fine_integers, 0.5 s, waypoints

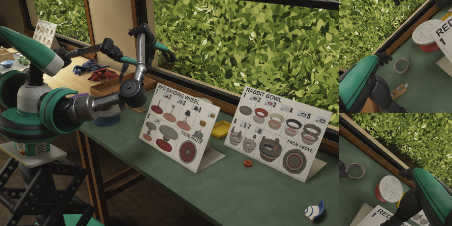R 582 -289 1152, 1 0 -100, 99 -12 1, 96, tips 15 -22 117, 21 116 119, 4 116 119, -13 117 115, -29 114 95. L 538 -134 1066, 4 -3 -100, -96 29 -4, 96, tips 15 27 115, 21 -120 115, 3 -120 117, -13 -121 113, -28 -117 92. Base. Camera -615 -1400 1713, 67 59 -45, 64 -76 -6
58157,-28941,115224,23436,20841,73,9600,1516,-2220,11725,2077,11629,11943,387,11648,11902,-1261,11689,11549,-2852,11388,9529,53765,-13363,106645,-18621,25138,-678,9600,1484,2657,11470,2127,-12005,11525,341,-12026,11679,-1297,-12065,11294,-2827,-11732,9210,0,0,0

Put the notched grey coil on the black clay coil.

58091,-28978,115254,23436,20843,83,9600,1466,-2252,11658,2131,11918,11644,389,11650,11897,-1253,11649,11609,-2852,11409,9547,53698,-13405,106683,-18613,25131,-648,9600,1463,2660,11446,2129,-12007,11522,348,-12027,11675,-1291,-12078,11287,-2819,-11745,9209,5839,-5946,-1146
